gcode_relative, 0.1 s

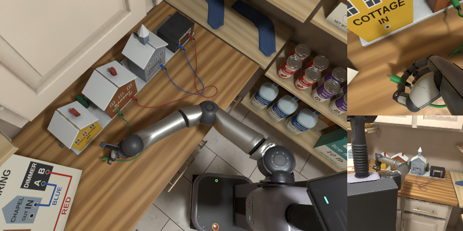R 659 -138 53, 50 63 -60, 11 -73 -68, 2, tips 15 28 90, 17 47 92, 6 38 53, -9 36 47. Base. Camera 435 -30 989, -2 -32 -95, -100 -8 5

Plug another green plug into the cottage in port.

G91 G1 X7.3 Y-5.7 Z-1.3 A2.3 B0.5 C-5.6 S0.0
